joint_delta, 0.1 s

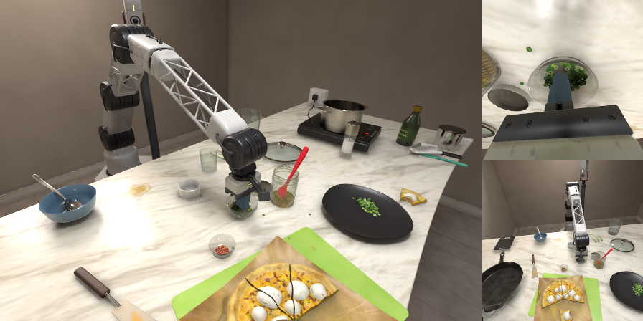R joints -42 35 3 76 0 66 2, 785 689 35, 0 0 -100, 64 -77 0, 0. Camera 1360 640 508, -87 6 -49, 5 100 3

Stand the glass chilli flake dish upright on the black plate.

R500499499499499504500501
